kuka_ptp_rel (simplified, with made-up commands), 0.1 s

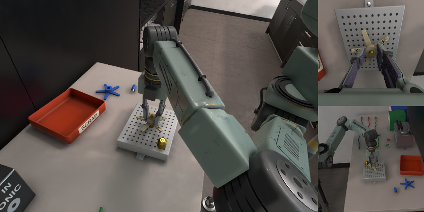R joints -58 108 71 126 -116 -95 -145, 577 -59 83, 0 0 -100, -96 28 0, 29. Torso joints 605. Base. Camera 583 367 511, -4 -74 -67, -100 -3 9

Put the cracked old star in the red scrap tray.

PTP_REL {A1 0.01, A2 0.22, A3 -0.48, A4 -0.32, A5 -0.44, A6 -0.35, A7 0.08}
GRIP(0.0)
